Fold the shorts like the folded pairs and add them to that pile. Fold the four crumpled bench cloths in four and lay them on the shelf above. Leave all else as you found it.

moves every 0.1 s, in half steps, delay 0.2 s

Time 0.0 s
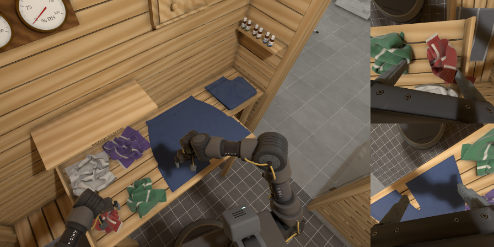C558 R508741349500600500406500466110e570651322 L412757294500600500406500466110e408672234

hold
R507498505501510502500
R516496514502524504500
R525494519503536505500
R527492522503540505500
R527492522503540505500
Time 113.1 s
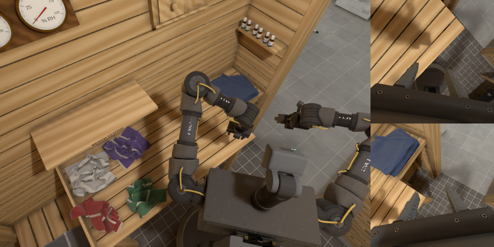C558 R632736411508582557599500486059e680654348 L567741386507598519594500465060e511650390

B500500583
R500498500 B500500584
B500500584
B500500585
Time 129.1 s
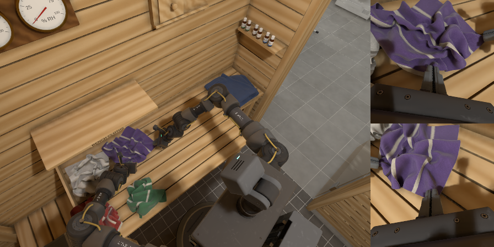C558 R457788398439579506510500599002e546699420 L425788367500579561600500500002e414703270

R538476501 L524476490
R538474501 L526474489497504499500
R545472500498498496500 L529470487
R550466502499496494500 L531464487496504500500
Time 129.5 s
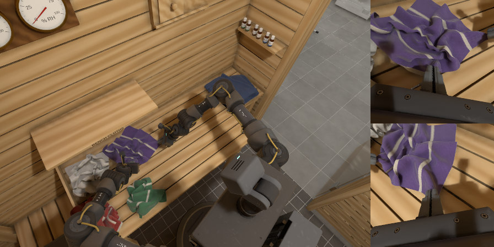C558 R465783398440580506509500600002e552695423 L429784365500580560600500499002e414699269

R551462503499496494500 L536462487494504501500
R550462502499496494500 L536462487493504499500
R548460503499498494500 L535460485493504499500
R546458502501498493500 L532460484493504499500
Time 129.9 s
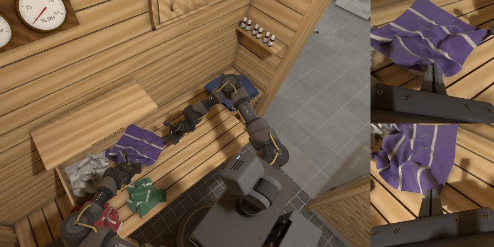C558 R474777398442582504507500600002e560689426 L435777363502581558600500496002e414694269

R545456500501496493500 L532456484494504501500
R543454501501496493500e534454501 L530454485494504501500e507448510
R540452500499496494500e533452499 L530452485494504501500e509448509
R538450499499496494500 L528450484493504499500
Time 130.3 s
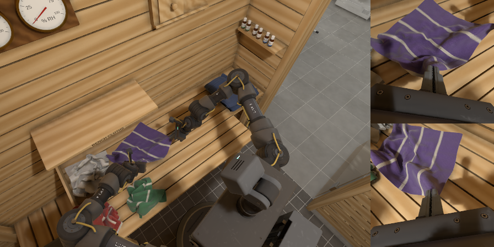C558 R483769398446584503505500600002e568682428 L442769359504584554600500494002e414686270

R533446495499496494500 L525444483493504499500
R528440493500494491500 L521440483491504500500
R524436490500494491500 L521436483
R521434489501494493500 L519434484494502501500
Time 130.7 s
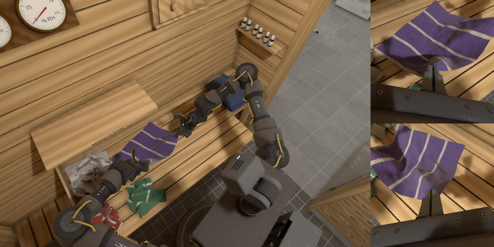C558 R491759398449586501503500600002e574673427 L447759356505586551600500491002e416676271

R521432489501494493500 L519432484494502501500
R520430490501494493500e521444483 L517430485492504502500
R519430493501494493500e522444482 L515430486492504502500
R518432491501494493500e522448482 L513430487494502501500
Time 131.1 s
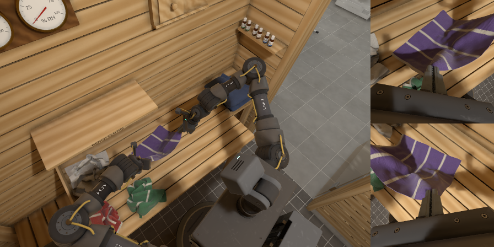C558 R496746396453588500498500600002e578663425 L451746353505588547599500490002e418666270

R515430490499494494500e522454482 L512430487493502499500
R513430491499494494500e520456481 L510430488493502499500
R510430493499492494500e519456479 L508428489494502501500
R509430496501494493500 L508430489494502501500
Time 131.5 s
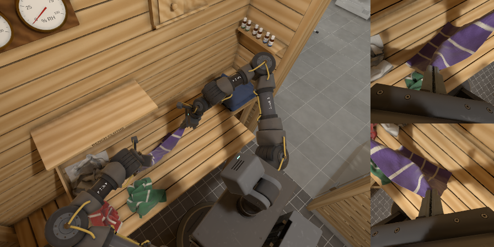C558 R499732394457590498494500600002e583652421 L454732350505590542599500488002e422655268

R508430494502494495500 L507430492494504501500
R506432495502494495500 L505434493e526454489
R503456496 L504456496
L502482499498500501500
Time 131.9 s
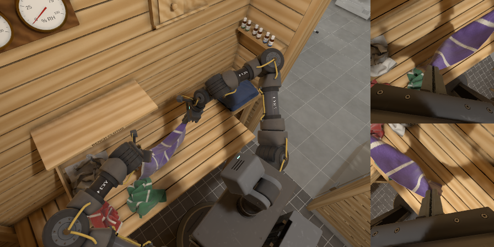C558 R501718393461592496490500600002e586644417 L455718348505592538599500486002e426645266

hold
hold
R500500500
hold
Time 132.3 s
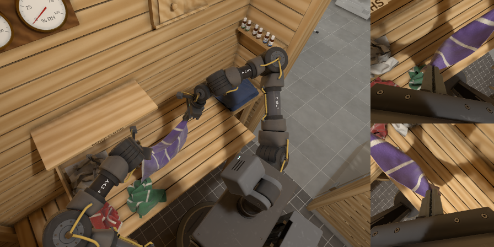C558 R502712393463593496488499599002e587641415 L456712348505593537599500486002e429641265

hold
R501498497 L500498496
hold
hold
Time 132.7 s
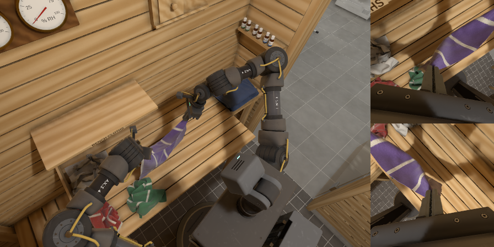C558 R502712393463593496488500599002e587641415 L456712348505593537599500486002e429641265

L500500500
hold
hold
hold
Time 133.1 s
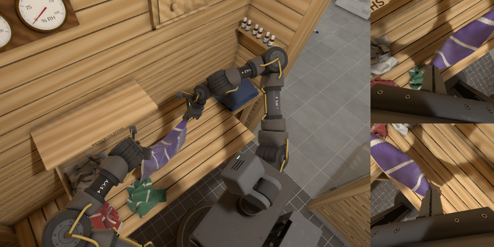C558 R502712393463593496488500599002e587641415 L456712347505593537599500486002e429641264

hold
hold
hold
hold
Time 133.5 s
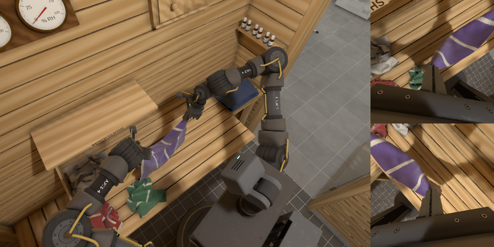C558 R502712393463593496488500599002e587641415 L456712347505593537599500486002e429641264

hold
hold
hold
hold
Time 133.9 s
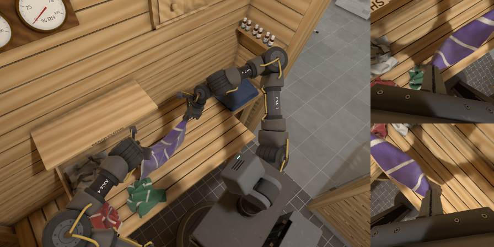C558 R502712393463593496488500599002e587641415 L456712347505593537599500486002e429641264

hold
hold
hold
hold
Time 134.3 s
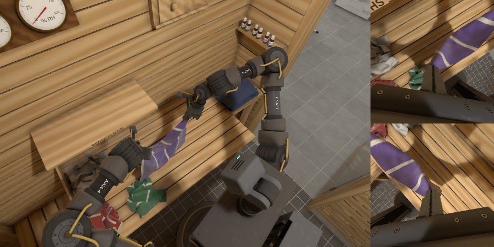C558 R502712393463593496488500599002e587641415 L456712347505593537599500486002e429641264

hold
hold
hold
hold
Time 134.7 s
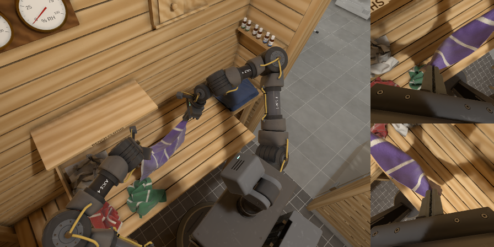C558 R502712393463593496488500599002e587641415 L456712347505593537599500486002e429641264

hold
hold
hold
hold
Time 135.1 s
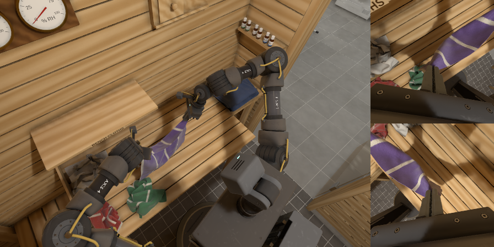C558 R502712393463593496488500599002e587641415 L456712347505593537599500486002e429641264

R500498500 L500498500
R500488500e502488499 L500488500e499490498
R500472500e502472499 L500472500e499474498
R502454499e502458499 L502454499e501458497
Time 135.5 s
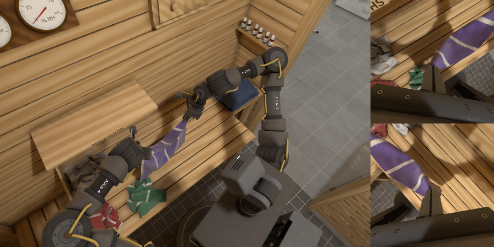C558 R502712393463593496488500599002e587641415 L456712347505593537599500486002e429641264

R502444499e501452497 L501444497e503450496
R502444499e501452497 L502446499e503450496
R499454498e500456500 L500454500e500456500
R499460498e498456501 L500458500e498458501
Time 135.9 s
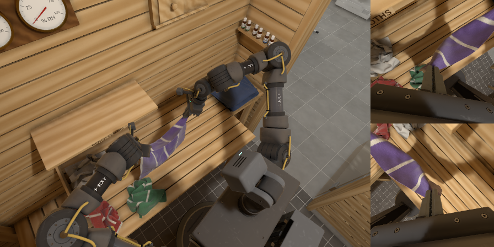C558 R502704393463593496488500599002e587634415 L456704347505593537599500486002e429634264

R500460500e498456501 L500458500e497456499
R500458500e501456502 L500458500e497456499
R502466499e497460504 L502468499e496462502
L502482499e496478502
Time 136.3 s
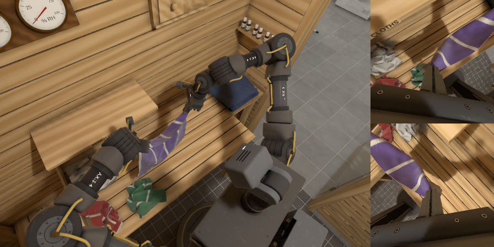C558 R502695393463593496488500599002e587625414 L456695347505593537599500486002e429625264

R500496500 L500496500e498492501
hold
hold
hold
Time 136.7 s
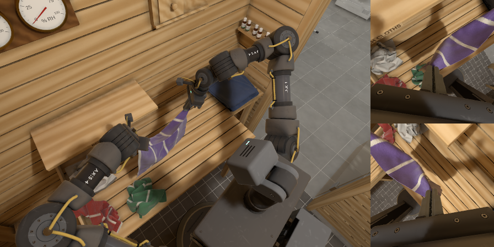C558 R502691392463593496488500599002e587620415 L456691347505593537599500486002e429620264

hold
hold
B500500496
B500500483
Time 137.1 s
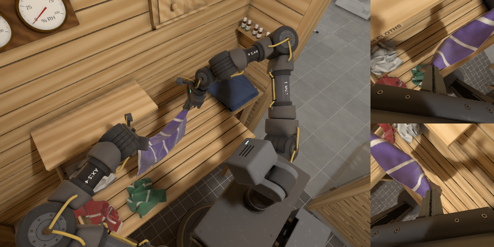C558 R502691393463593496488500599002e587620415 L456691347505593537599500486002e429620264

R501500502 B500500464
B500500448
R509500504498500501500 L507498505 B500500440
B500500438
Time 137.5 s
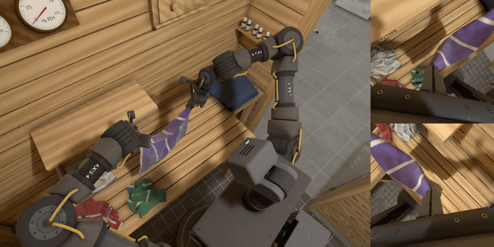C558 R507691395463593498493499600002e594620413 L459691352507593537598500481002e428620271

B500500444
B500500455
B500500472
R494498496 B500500489
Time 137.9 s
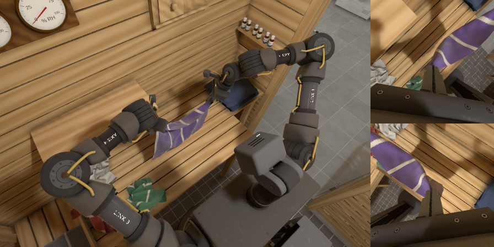C558 R531691403462593504511500599002e618620405 L476691370513593535593500464002e430620295

L494500496
R495500498
R497500499 L499500498
hold
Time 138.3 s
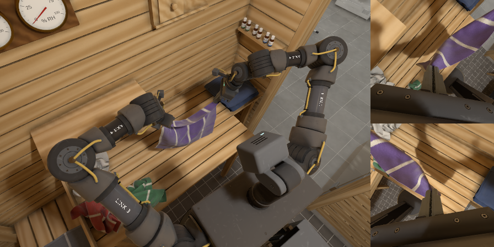C558 R537691404463593506516500599002e625620402 L480691374515593534591500459002e431620301

hold
hold
hold
hold
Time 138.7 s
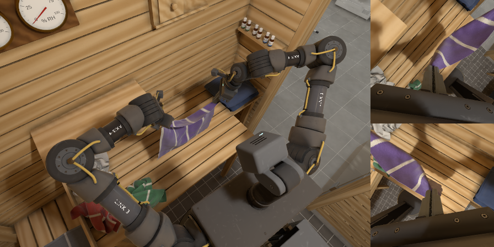C558 R536691404463593506516500599002e624620402 L480691373515593534591500459002e431620301

hold
hold
hold
hold
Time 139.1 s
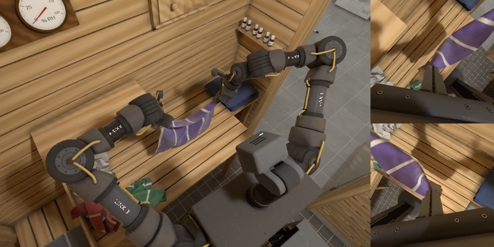C558 R536691404463593506516500599002e624620402 L480691373515593534591500459002e431620301

hold
hold
hold
hold
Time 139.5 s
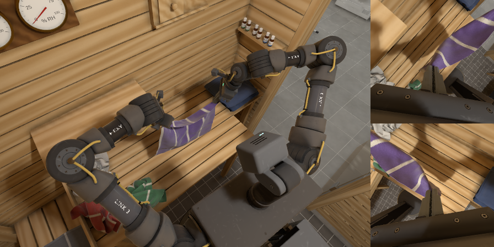C558 R536691404463593506516500599002e624620402 L480691373515593534591500459002e431620301

hold
hold
hold
hold
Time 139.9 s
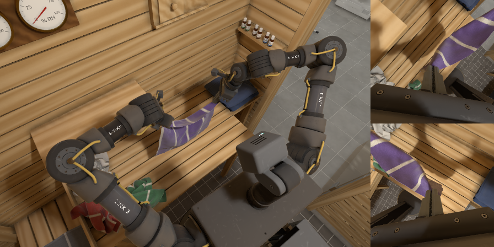C558 R536691404463593506516500599002e624620402 L480691373515593534591500459002e431620301

hold
hold
hold
hold
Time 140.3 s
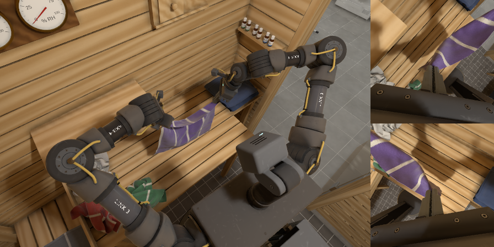C558 R536691404463593506516500599002e624620402 L480691373515593534591500459002e431620301

hold
hold
hold
hold
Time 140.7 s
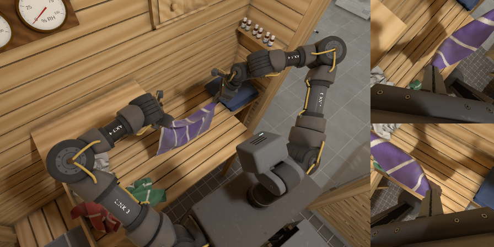C558 R536691404463593506516500599002e624620402 L480691373515593534591500459002e431620301

hold
hold
hold
hold
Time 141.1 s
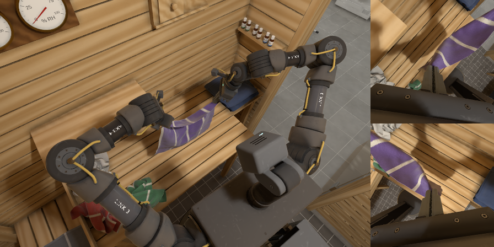C558 R536691404463593506516500599002e624620402 L480691373515593534591500459002e431620301

hold
hold
hold
hold
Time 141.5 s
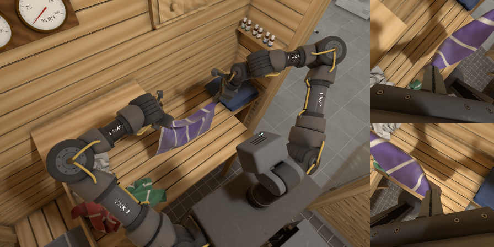C558 R536691404463593506516500599002e624620402 L480691373515593534591500459002e431620301

hold
hold
hold
R505508493499498498500 L507508487498498501500
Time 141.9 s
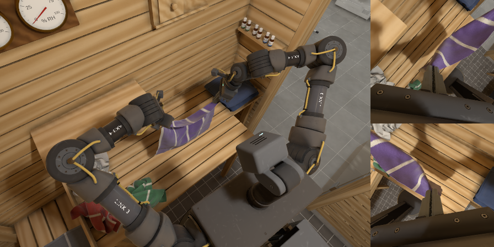C558 R536691404463593506516500599002e624620402 L480691373515593534591500459002e431620301

R513516487500496496500 L514516475496496502500
R518522482500496496500 L518522469496494502500
R518522482500496496500 L520522468494494501500
R516522483499494494500 L521522470494496501500
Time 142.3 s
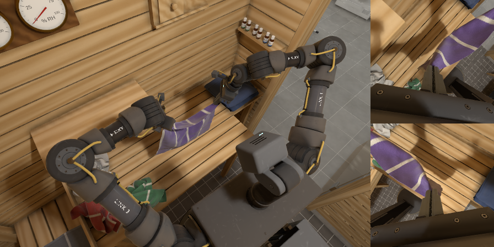C558 R538693402464593505514500599002e624620402 L481693370514593533592500461002e431620301

R516522483499494494500 L519522470494496501500
R516522483499494494500 L516522470496494502500
R516522483500494496500 L518522469495494503500
R518522482500494496500 L520522468495494503500
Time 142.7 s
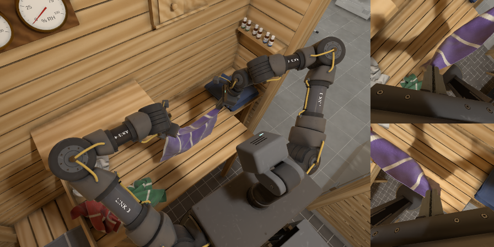C558 R541697399468595504511500599002e624621403 L485698364512595530593500464002e432620302

R518522482500496496500 L520522468494494501500
R517522485499496494500 L518522469496494500500
R516522483499494494500 L518522469496496500500
R516522483499494494500 L516522470495496503500e514492511
